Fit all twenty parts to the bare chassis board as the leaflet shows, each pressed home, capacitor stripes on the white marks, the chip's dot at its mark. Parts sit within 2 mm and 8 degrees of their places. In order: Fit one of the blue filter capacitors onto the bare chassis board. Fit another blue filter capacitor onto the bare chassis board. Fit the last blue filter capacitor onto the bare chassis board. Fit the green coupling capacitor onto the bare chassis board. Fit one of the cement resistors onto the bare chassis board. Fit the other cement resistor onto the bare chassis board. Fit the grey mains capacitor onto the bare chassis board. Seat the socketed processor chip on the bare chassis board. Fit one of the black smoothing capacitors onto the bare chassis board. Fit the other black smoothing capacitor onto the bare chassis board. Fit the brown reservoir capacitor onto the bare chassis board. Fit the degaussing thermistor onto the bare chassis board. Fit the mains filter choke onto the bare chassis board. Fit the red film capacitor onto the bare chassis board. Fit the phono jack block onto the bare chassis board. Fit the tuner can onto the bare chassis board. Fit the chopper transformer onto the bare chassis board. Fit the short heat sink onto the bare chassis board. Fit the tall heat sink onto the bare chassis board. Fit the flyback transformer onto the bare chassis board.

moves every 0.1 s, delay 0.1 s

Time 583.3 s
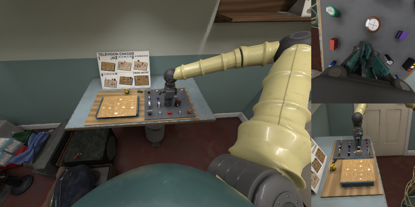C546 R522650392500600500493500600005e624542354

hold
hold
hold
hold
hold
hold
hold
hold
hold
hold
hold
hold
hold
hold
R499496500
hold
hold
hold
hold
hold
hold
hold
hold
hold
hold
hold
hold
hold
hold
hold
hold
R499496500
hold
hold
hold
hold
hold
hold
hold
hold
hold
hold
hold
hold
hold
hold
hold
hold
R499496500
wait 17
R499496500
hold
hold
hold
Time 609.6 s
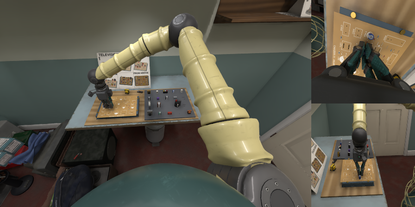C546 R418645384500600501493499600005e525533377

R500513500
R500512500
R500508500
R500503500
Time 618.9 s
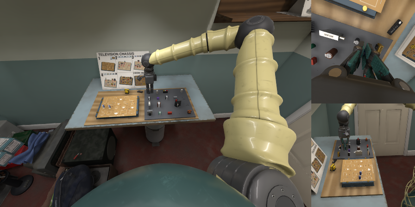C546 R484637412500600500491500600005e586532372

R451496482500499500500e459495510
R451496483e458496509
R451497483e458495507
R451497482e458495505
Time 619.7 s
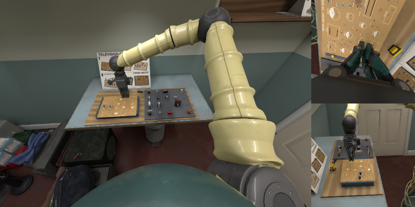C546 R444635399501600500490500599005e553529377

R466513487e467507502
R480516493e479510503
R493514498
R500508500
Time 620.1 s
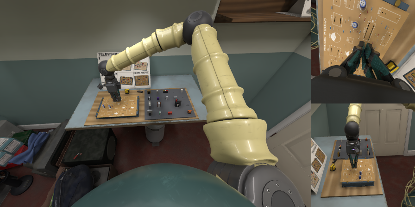C546 R431640395500600500489500599005e540531378

hold
hold
hold
hold
R501500500
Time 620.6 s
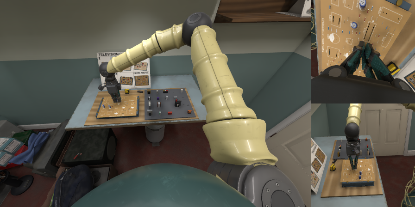C546 R431642395500600500489500599005e539532378

hold
R501500500
hold
hold
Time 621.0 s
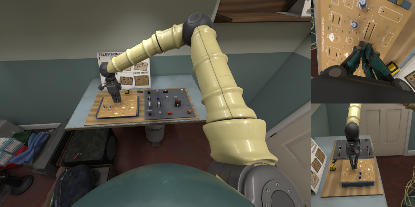C546 R432642395500600500489500599005e539532378

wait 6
R500503499
R500505498
R500506498
R500505499
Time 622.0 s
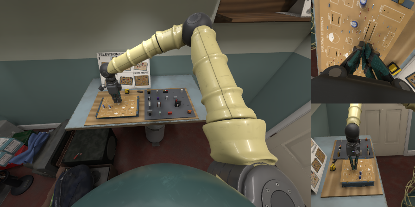C546 R432643395500600500489500599005e539532378

R500505500
R500505500
hold
hold
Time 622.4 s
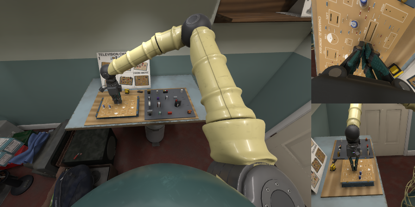C546 R432645395500600500489500599005e538533379

R500506500
R500508500
R500511500
R500512500
hold
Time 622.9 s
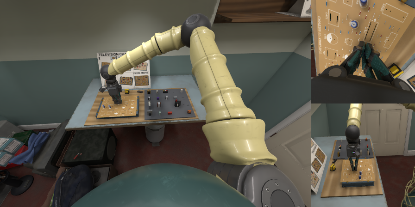C546 R432645395500600500489500599005e538533379

hold
R500508500
R500503500
R500500500
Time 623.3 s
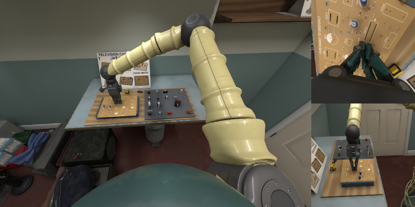C546 R432645395500600500489500599005e538533379

R500497500e502502501
hold
hold
hold
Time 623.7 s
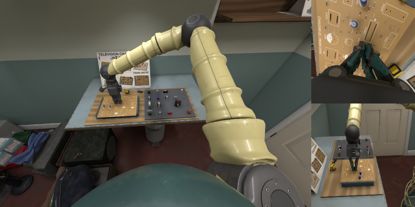C546 R432645394500600500489500599005e539533378

R500498499
hold
hold
R500498500500500500513
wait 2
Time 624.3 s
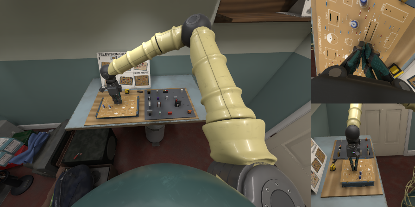C546 R432645395500600500489500599017e539533378

hold
hold
R500500499
hold
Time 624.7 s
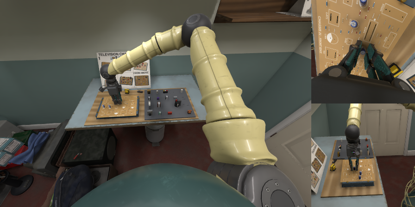C546 R432645395500600500489500599019e539533378

hold
hold
R500488500
R503475499
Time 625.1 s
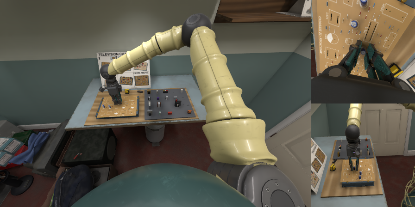C546 R432643394500600500489500599019e539532378

R518468494e523483494
R535472489e539482493
R547482487500501500500e547486493
R552494485499501499514e550491493
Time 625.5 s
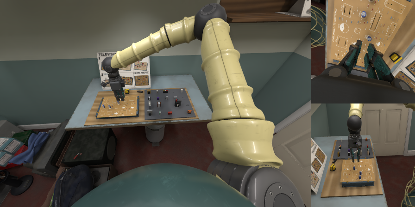C546 R442632391499600501489499599019e548526376

R552501484e550495492
R552503484e550497491
R553503484500501500500e551499489
R553503484e552500487
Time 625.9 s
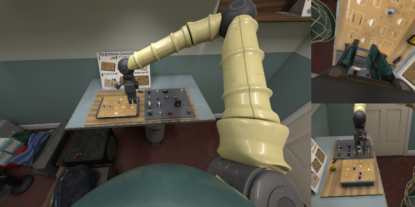C546 R467632384499600500491500600033e576523371

R553504484e552504486
R553504484e552507484
R553504484499501499500e553508481
R552505484e552512480
